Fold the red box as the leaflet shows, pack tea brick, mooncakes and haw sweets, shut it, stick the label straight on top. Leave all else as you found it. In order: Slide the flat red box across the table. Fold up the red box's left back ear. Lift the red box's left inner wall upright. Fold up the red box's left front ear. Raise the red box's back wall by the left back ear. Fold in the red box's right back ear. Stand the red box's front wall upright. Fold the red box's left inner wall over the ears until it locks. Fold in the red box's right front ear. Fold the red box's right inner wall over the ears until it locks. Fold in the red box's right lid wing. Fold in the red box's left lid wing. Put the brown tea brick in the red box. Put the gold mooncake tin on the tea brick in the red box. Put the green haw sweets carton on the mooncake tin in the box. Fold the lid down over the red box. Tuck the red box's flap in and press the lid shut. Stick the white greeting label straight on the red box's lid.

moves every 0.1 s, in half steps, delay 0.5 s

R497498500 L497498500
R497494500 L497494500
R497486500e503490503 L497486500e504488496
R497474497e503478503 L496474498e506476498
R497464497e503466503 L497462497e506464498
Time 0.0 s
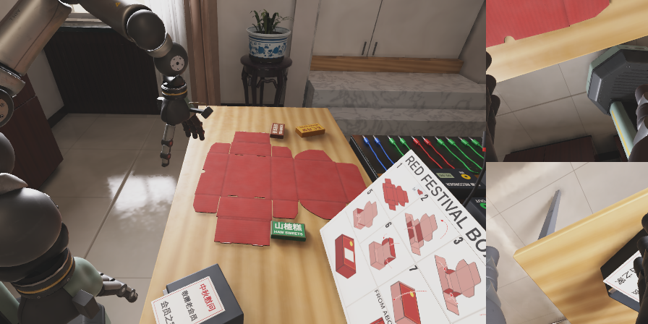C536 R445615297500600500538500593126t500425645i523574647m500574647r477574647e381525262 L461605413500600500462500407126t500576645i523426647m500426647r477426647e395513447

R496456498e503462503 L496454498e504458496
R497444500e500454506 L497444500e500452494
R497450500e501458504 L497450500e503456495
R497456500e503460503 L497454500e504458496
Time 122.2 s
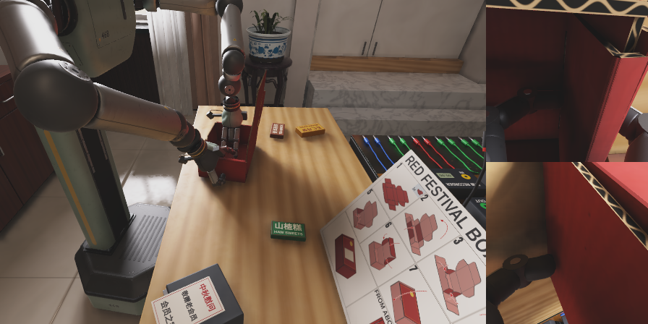C536 R489643431547582532501463593010t500481624i523581643m500510627r477578645e436542344 L496644487509599509517490598004t500513627i523397628m500491628r477400631e488535541

R497492497503496495500t500499500i500498501m500501500
R499480499502498506500t500496500m500504500r500502499
R501466501499500517500t500499502i500507497m500503502r500508496
R500448503497502524500t500496503i500510495m500508502r500511494
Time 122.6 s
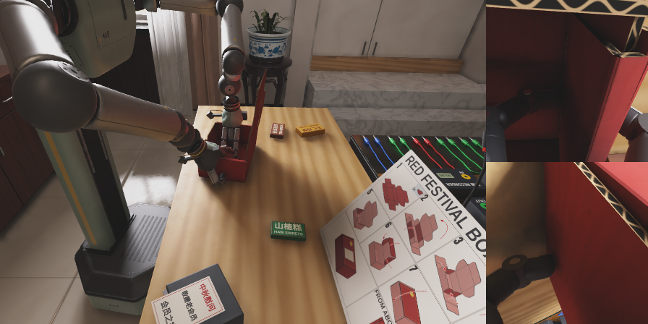C536 R489642431548581533499463593013t500481624i523581643m500511627r477578645e436542344 L496644487509599509517490598004t500513627i523397628m500491628r477400631e488535542

R497436503495502528500t500499503i500514492m500505502r500513492e533438516
R496418498497502530500t500495503i500513491m500507502r500512492e529422515
R493408495498502531500t500493503i500512491m500508502r500510493
R493440495497502521500t500494502i500509493m500507501r500507495
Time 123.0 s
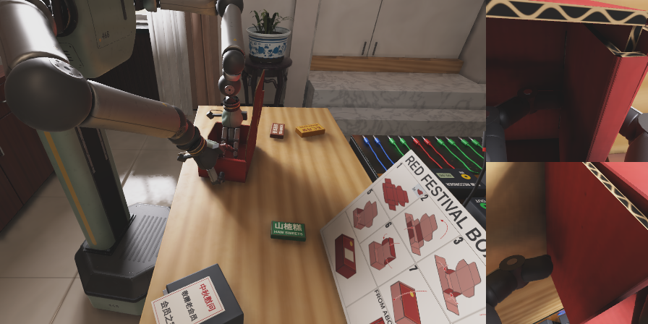C536 R488639430545583533500462593018t500479624i523579644m500514627r477578645e435541343 L496644487509599509517490598004t500513627i523397628m500491628r477400631e488535542

R497480500t500497501r500505497
Ri500504497r500504498
Rr500504498
Rr500503497
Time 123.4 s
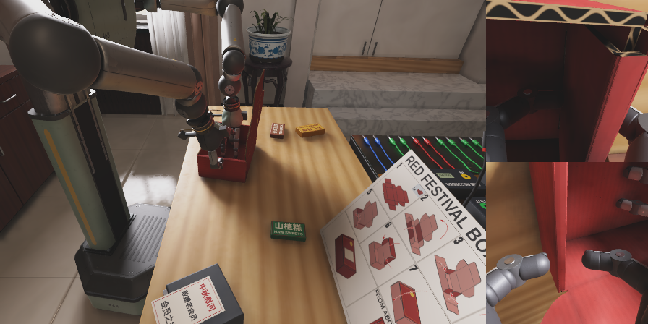C536 R487624430528591531509465593028t500475627i523594636m500521630r477593636e440528345 L496644487509599509517490598004t500513627i523397628m500491628r477400631e488535542

Rt500500501
Rt500498503i500499501m500502502r500501499
Rt500490510i500492506m500512510r500496503
Rt500474517i500482513m500529517r500489508
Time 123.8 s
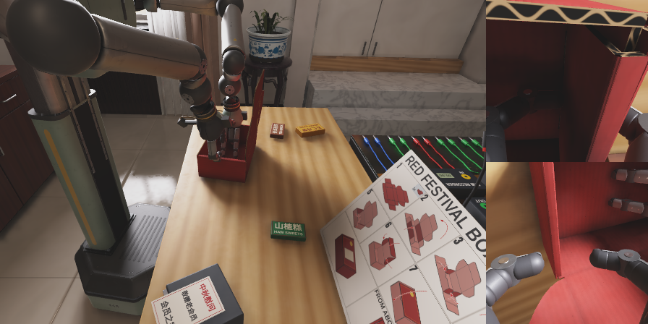C536 R487619430522593530512467594038t500471628i523602630m500527630r477600631e442522346 L496644487509599509517490598004t500513627i523397628m500491628r477400631e488535542

Rt500462515i500476515m500535514r500482511
Rt500464508i500479512m500530507r500486508
Rt500476501i500486507
Rt500488498m500511499r500499500
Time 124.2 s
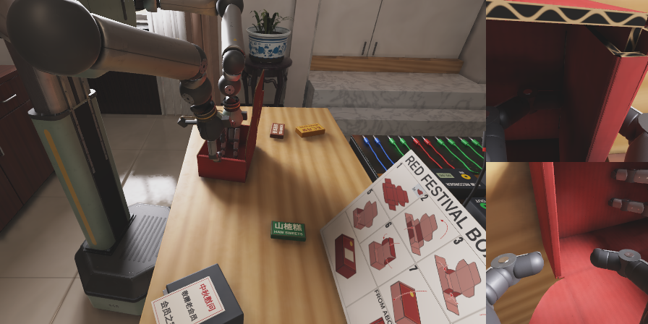C536 R487619430522593530512467594040t500470630i523602629m500528632r477599633e442522346 L496644487509599509517490598004t500513627i523397628m500491628r477400631e488535542

Rr500503498
Rt500498499r500504497
R498496494503494497500t500500499m500501500r500500498
R493490483509482492500t500505502i500497501m500497501r500497499
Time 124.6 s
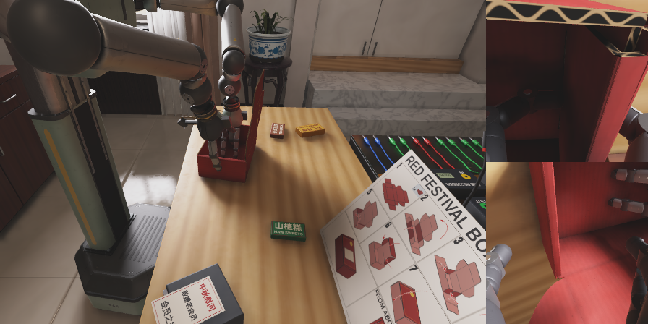C536 R487619430522593530512467594117t500432647i523578645m500566648r477577647e442522346 L496644487509599509517490598004t500513627i523397628m500491628r477400631e488535542

R487486474513474488500t500500499i500498500m500498500r500499498
R486484469516472488500t500503499i500495499m500495499r500497498
R486482469516472488500t500502499i500497499m500497499
R489484472513472488500t500503499i500496499m500496499r500496499
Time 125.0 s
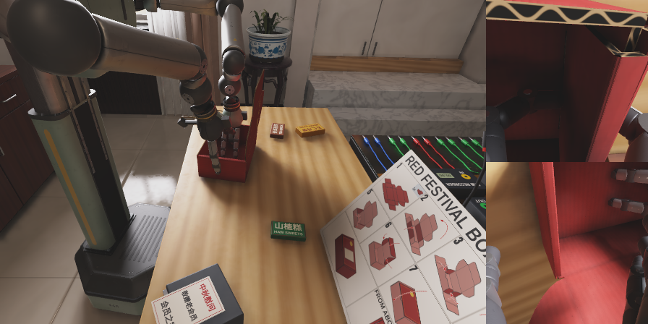C536 R487618430522593531511466594126t500425645i523574647m500574647r477574649e442522346 L496644487509599509517490598004t500513627i523397628m500491628r477400631e488535542

R487484474513472488500t500504500i500495500m500495500r500496500
R487484474513472488500i500495500m500495500r500495500
R489484472513472488500t500503500i500495500m500495500r500495500
R490484471513472488500t500503500i500496500m500496500r500495500
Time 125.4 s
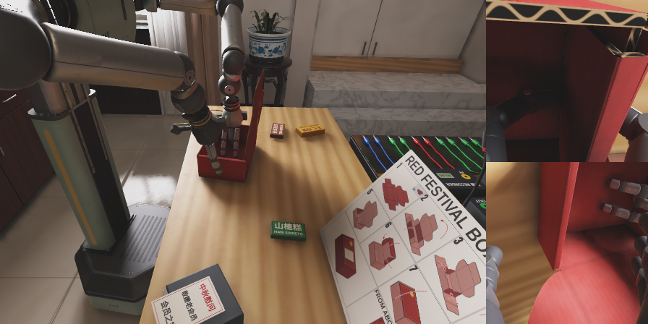C536 R484615424523587544490457590123t500428645i523570647m500570647r477570647e429523337 L496644487509599509517490598004t500513627i523397628m500491628r477400631e488535542

R489484472513474488500t500503500i500495500m500495500r500495500
R490484474513474488500t500503500
R495486473512480484500t500503500i500495500m500495500r500495500
R502490475510492475500t500504500i500496500
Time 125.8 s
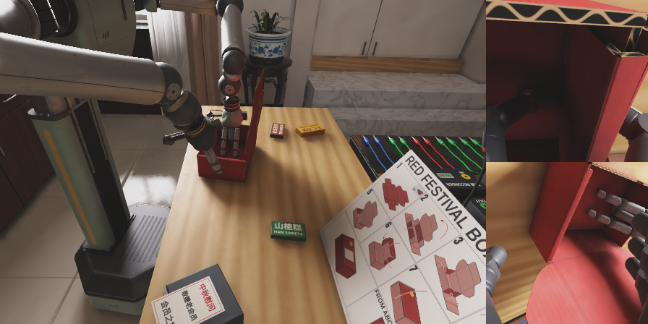C536 R481611418520580557468450580114t500432645i523564647m500564647r477564647e416525331 L496644487509599509517490598004t500513627i523397628m500491628r477400631e488535542

R506492476509500471500t500506500i500495500m500495500r500495500
R506490476508502469500t500504499i500496500m500496500r500496500
R509490476509502471500t500506499i500495500m500495500r500495500
R509492476509502471500t500503499i500496500m500496500r500496500
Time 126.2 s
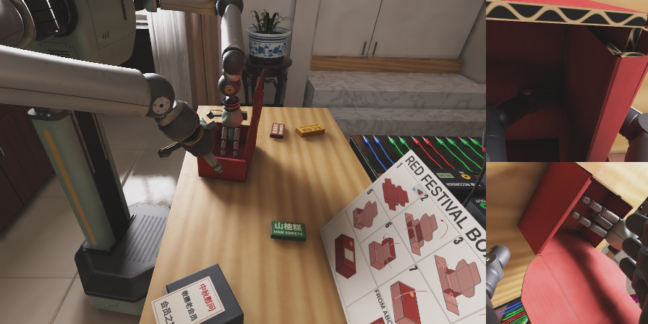C536 R479608412515571569448447567106t500436645i523559647m500559646r477559647e408525328 L496644487509599509517490598004t500513627i523397628m500491628r477400631e488535542

R507492475507502472500t500506500i500495500m500494500r500495500
R506492476507502472500t500503500i500496500r500496500
R507492478509502471500t500506500i500494500m500494500r500495500
R509492476509502468500t500504500r500496500
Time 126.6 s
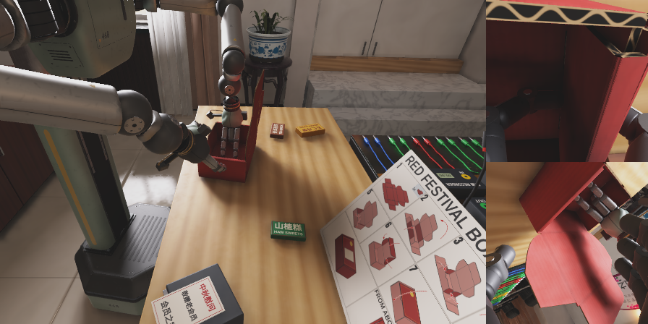C536 R480605407529562573436455563095t500441645i523554646m500554646r477554647e396528326 L496644487509599509517490598004t500513627i523397628m500491628r477400631e488535542

R509492476509502468500t500507500i500495500m500495500r500495500
R509492476509502471500t500504500i500496500r500496500
R513494478507502472500t500506500i500495500m500495500r500495500
R520496480507504472500t500504500i500496500r500495500
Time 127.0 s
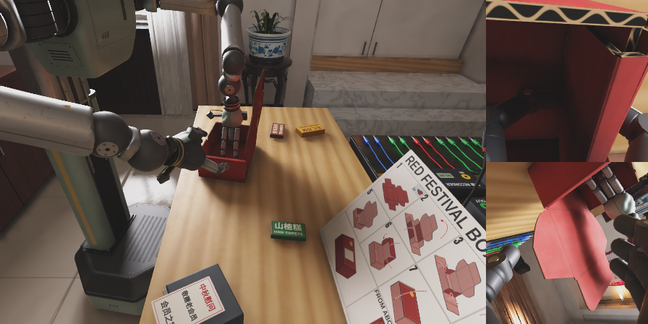C536 R482603401542550576428466561085t500446645i523549646m500548646r477549647e388529326 L496644487509599509517490598004t500513627i523397628m500491628r477400631e488535542

R539498487507506478500t500506500i500495500m500495500r500495500
R564504494505508482500t500504500i500496500m500496500r500495500
R582508499504512486500t500505500i500495500m500495500r500495500e579518508
R586508501504514489500t500505500i500495500m500495500r500495500
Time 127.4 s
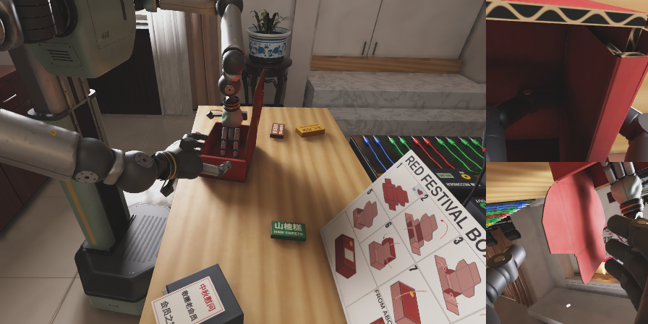C536 R484601395552534578423480560075t500451645i523544646m500543646r477544647e383530326 L496644487509599509517490598004t500513627i523397628m500491628r477400631e488535542

R589506501504512486500t500508500i500495500m500495500r500495500
R586510501504512486500t500505500i500495500m500495500r500496500
R568508501502510490500t500505500i500497500m500497500r500497500
R532502503502506496500t500502500i500499500m500499500r500499500
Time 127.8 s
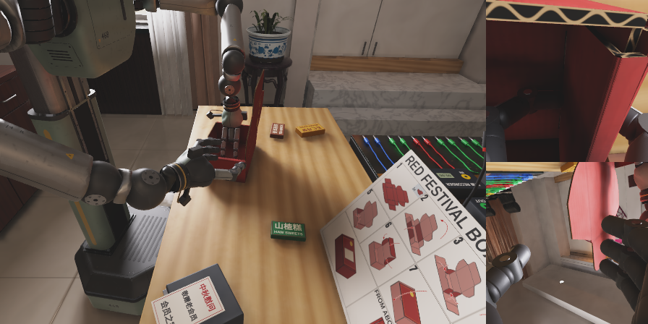C536 R495602392560522577423490563065t500456645i523539646m500538646r477538647e391533326 L496644487509599509517490598004t500513627i523397628m500491628r477400631e488535542

Rt500507499i500497499m500497499r500496499
Rt500501500i500499500m500499500r500499500
Rt500502500r500499500
R505500512t500505500i500497500m500497500r500497500
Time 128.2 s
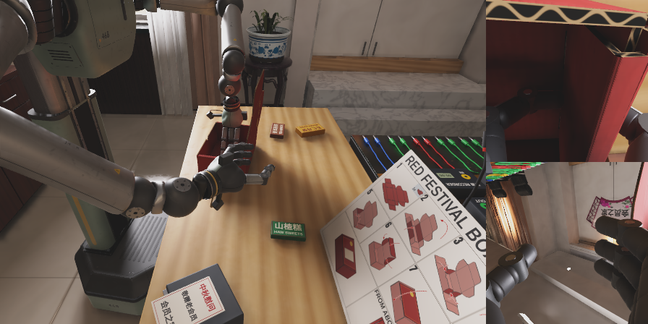C536 R513603392568513572428495569053t500462645i523533646m500533646r477533647e407539329 L496644487509599509517490598004t500513627i523397628m500491628r477400631e488535542

R512502529501502499500t500501500i500500501m500500501r500500501
R510500542500502497500r500501500
R499500547i500501500m500501500
R479498543498500494500r500501500
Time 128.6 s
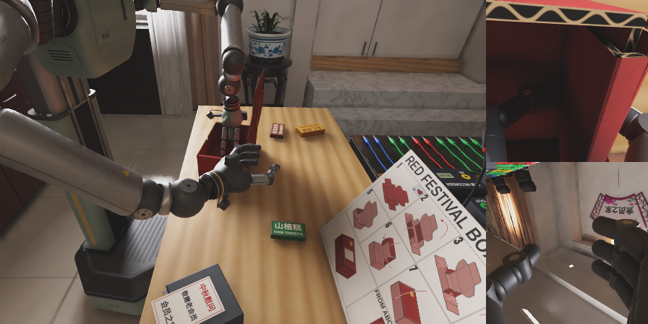C536 R515603392570512571429496571048t500466645i523531646m500531646r477531646e410541330 L496644487509599509517490598004t500513627i523397628m500491628r477400631e488535542

R455496534498500489500e489500496
R444496531498500489500
R448498538501500492500m500501500
R455500548500496497500
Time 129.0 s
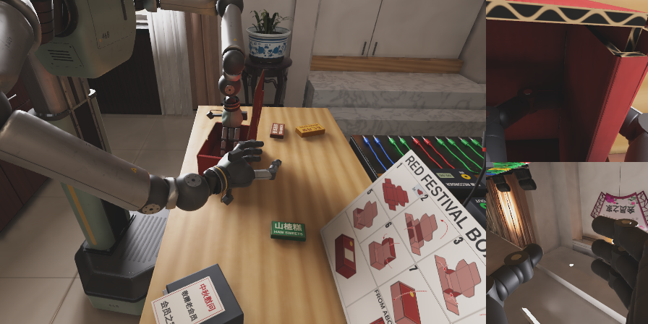C536 R517603398571511570430496571046t500467645i523531647m500531647r477531647e412542331 L496644487509599509517490598004t500513627i523397628m500491628r477400631e488535542

R464500553500488503500
R476498551501480504500t500501500r500499499
R486498547501472507500r500499500
R492500539501470507500t500503500i500498500m500498500r500497500
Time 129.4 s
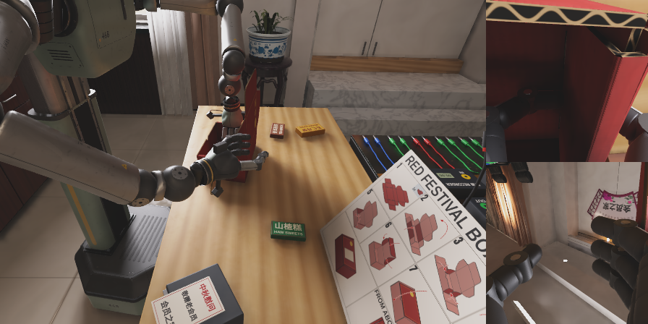C536 R508603405571508570430502571045t500467645i523530646m500530646r477532647e410542331 L496644487509599509517490598004t500513627i523397628m500491628r477400631e488535542

R497500530501472504500i500499500m500499500r500499500
R498502525501474504500t500511498i500494499m500495499r500495499
R501500526501476504500t500522493i500488498m500489498r500491498
R503500527500476503500t500522493i500488498m500489498r500490499e540496515
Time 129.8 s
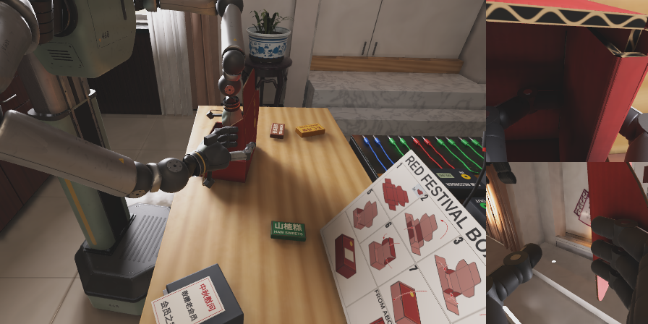C536 R501603416563508577422501563045t500467645i523530646m500530646r477530646e410542331 L496644487509599509517490598004t500513627i523397628m500491628r477400631e488535542

R503502527500476503500t500525490i500485496m500487497r500488498
R504502529500474503500t500514496i500490498m500491499
R508502530500468500500t500505500r500498501
R509502532500464500500t500496504i500498501m500498501r500502503
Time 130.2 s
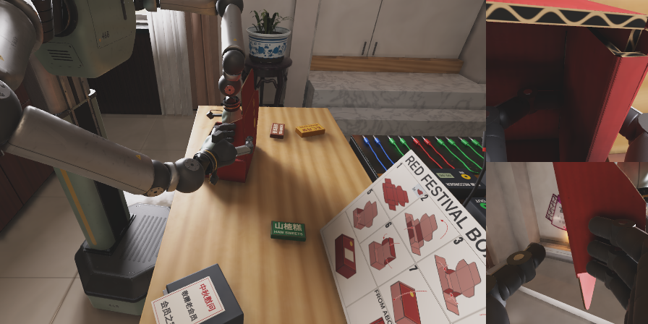C536 R500603422545509589411497546035t500473644i523527646m500525645r477524645e415542332 L496644487509599509517490598004t500513627i523397628m500491628r477400631e488535542

R511502533500464500500t500484509i500507504m500506504r500510506
R506498516t500479509i500510504m500509503r500513505
R495496486499508501500t500477508r500510503
R490496461499530501500t500481505i500504501r500505501
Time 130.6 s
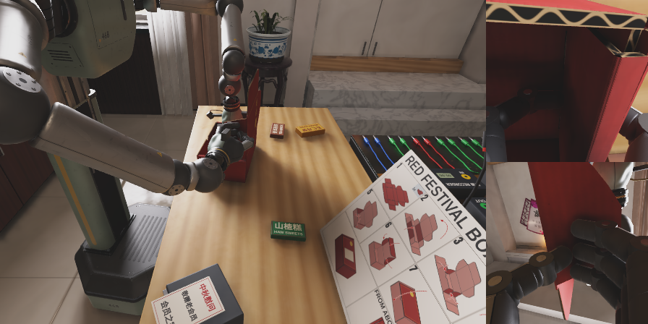C536 R500603427527509596404495528000t500497636i523512643m500512643r477508641e423542336 L496644487509599509517490598004t500513627i523397628m500491628r477400631e488535542

R487496452499536499500t500482502i500505500m500505500r500504500
R490498453499534499500t500488501i500502500m500502500r500501500
R494498454499530501500t500493500i500505500m500505500r500504500
R496498456499530501500t500503499i500503500m500503500e452488479
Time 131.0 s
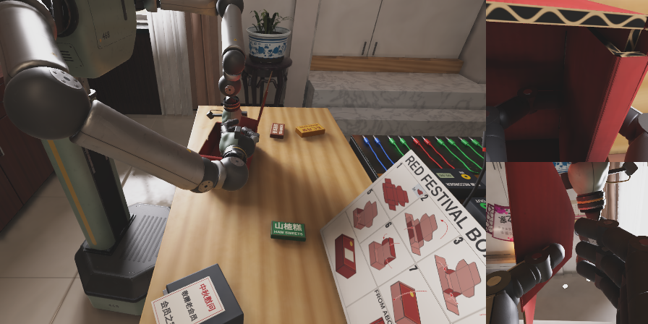C536 R501603431509508599401495509014t500485643i523518646m500517646r477518646e433544342 L496644487509599509517490598004t500513627i523397628m500491628r477400631e488535542

R494496457499528501500t500502499i500506500m500506500r500506500e452490481
R495498464499522501500i500505500m500505500r500505500e458496486
R497500484500510500500
R501500499
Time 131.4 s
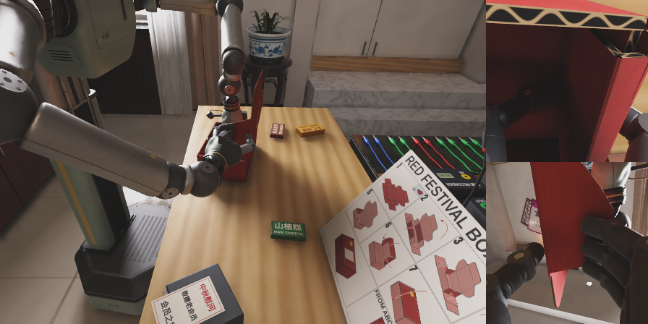C536 R499603421534509594406495534036t500468646i523522647m500522647r477522647e420541334 L496644487509599509517490598004t500513627i523397628m500491628r477400631e488535542

hold
hold
R472498511483492505500t500498500i500502500m500502500r500503500 L498516507510500499500t500494497i500503503m500509496r500503503
R445498519467484511500t500499500i500501500m500501500r500501500e452460481 L499512508507500499500t500500501i500500501m500501500r500500501
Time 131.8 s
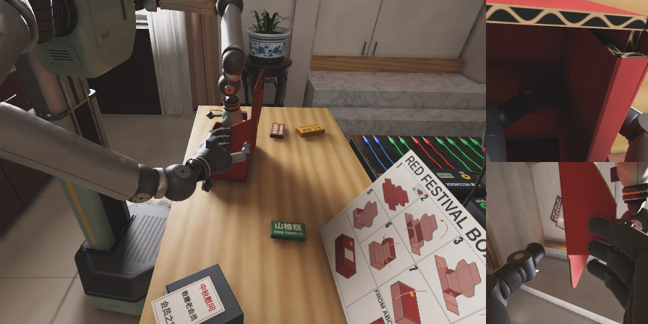C536 R498602412550511586414495551040t500469646i523528647m500528647r477527647e409539330 L496644487509599509517490598004t500513627i523397628m500491628r477400631e488535542

R431494524460482512500t500496500i500504500m500504500r500504500 L499508508507500499500t500501500m500500501
R429496525459482515500t500499500i500501500m500501500r500501500 L501502507504500499500m500500501r500500499
R432496526459480515500t500496500i500504500m500504500r500504500 L501496507501500499500t500502500i500503502m500500499
R433498527458478513500t500499500i500501500m500501500r500501500 L501492507500500500500t500500499i500503503m500501499
